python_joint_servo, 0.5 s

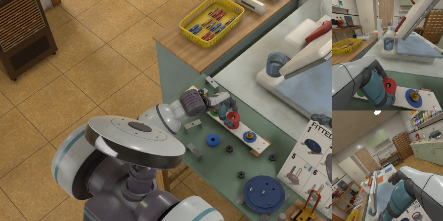R joints 58 75 -7 131 -110 62 -77, 618 -284 1386, 43 77 -47, 87 -50 -2, 119, tips 21 -14 152, 30 130 154, 6 130 155. L joints 31 25 -17 115 20 -71 59, 694 137 880, 17 -50 -85, -94 -35 2, 30, tips 23 -22 153, 22 -88 155, 8 -56 79. Torso joints 504. Camera -258 -520 2547, 39 44 -81, 68 -73 -6
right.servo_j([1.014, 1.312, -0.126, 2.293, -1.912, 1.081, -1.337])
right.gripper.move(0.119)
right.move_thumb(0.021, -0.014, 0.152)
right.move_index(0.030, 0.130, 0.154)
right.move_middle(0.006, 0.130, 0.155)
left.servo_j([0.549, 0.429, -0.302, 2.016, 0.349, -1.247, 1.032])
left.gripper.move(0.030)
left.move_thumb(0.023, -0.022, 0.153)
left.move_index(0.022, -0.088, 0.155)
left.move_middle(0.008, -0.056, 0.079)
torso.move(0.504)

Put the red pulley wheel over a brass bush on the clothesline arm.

right.servo_j([1.013, 1.312, -0.127, 2.293, -1.913, 1.080, -1.337])
left.servo_j([0.535, 0.432, -0.310, 1.998, 0.343, -1.215, 1.033])
left.gripper.move(0.014)
left.move_thumb(0.024, -0.040, 0.150)
left.move_index(0.025, -0.071, 0.151)
left.move_middle(0.009, -0.056, 0.079)
